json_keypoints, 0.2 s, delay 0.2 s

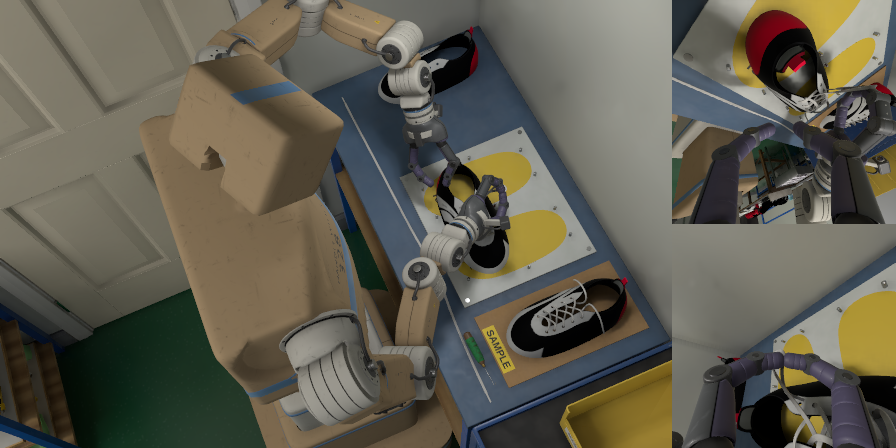R 481 74 110, 80 46 -39, -1 -63 -77, 0, tips 0 -7 130, 0 6 131. L 364 145 127, -2 -57 -82, 76 -54 36, 20, tips 0 19 146, 0 -18 146. Base. Camera 51 -580 1660, 5 43 -90, 92 -37 -12
{"right": {"points": [385.3, 19.1, 156.2, 481.4, 80.4, 117.4, 481.1, 67.7, 101.9], "thumb": [0.0, -7.0, 130.2], "index": [0.0, 6.0, 130.7]}, "left": {"points": [366.0, 213.8, 225.9, 378.6, 134.5, 134.5, 348.4, 155.8, 120.5], "thumb": [0.0, 18.5, 146.1], "index": [0.0, -17.6, 146.5]}, "base": [0.0, 0.0, 0.000]}

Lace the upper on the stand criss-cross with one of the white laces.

{"right": {"points": [383.5, 23.2, 153.7, 480.4, 83.7, 115.8, 479.8, 71.4, 100.0], "thumb": [0.0, -2.1, 126.7], "index": [0.0, -2.4, 125.2]}, "left": {"points": [365.9, 213.8, 225.7, 378.6, 134.5, 134.4, 348.1, 155.8, 120.2], "thumb": [0.0, 18.3, 146.2], "index": [0.0, -17.3, 146.6]}, "base": [0.1, 0.0, 0.000]}
